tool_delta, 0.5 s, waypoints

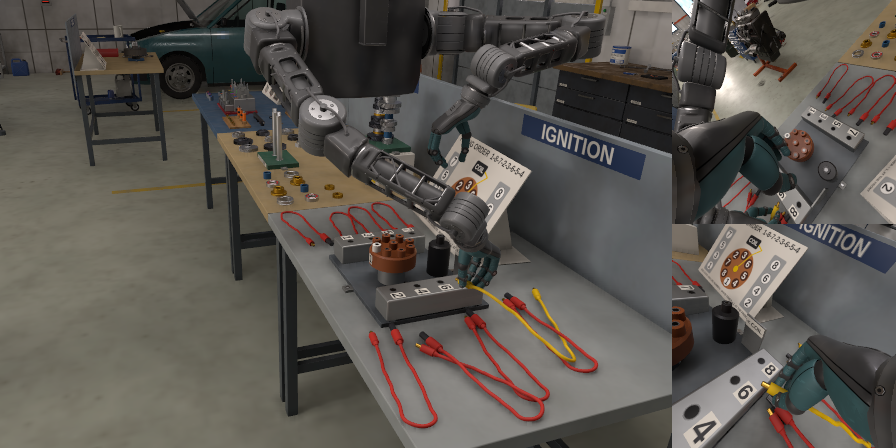R 303 599 1110, -11 99 13, 78 1 63, 10, tips 15 31 125, 21 55 126, 4 56 126, -14 51 122. L 275 370 1271, 21 98 5, 98 -21 -1, 28, tips 15 -25 124, 21 -68 125, 4 -69 125, -12 -69 122. Base. Camera 1500, 1 39 92, 100 -2 0

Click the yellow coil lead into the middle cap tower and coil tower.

R500500500500500500490t501520494i499488495m500494497r501498499 L428533512482467442501t500500500i500500500m500500500r500499500 B500500500
